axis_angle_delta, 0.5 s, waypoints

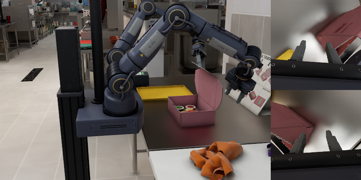R 541 -236 968, -1 53 -85, 54 -71 -45, 48. L 538 183 1005, 0 -52 -86, -57 -70 43, 48. Base. Camera -1 -1405 1366, 10 95 -28, 99 -11 -2

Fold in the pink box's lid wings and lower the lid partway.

right position: -0.1 0.0 0.0; rotation: -0.13 -0.69 0.71 0.3
left position: -0.1 -0.6 -3.8; rotation: -0.24 0.48 0.85 3.1
base: 0.0 0.0 0.0
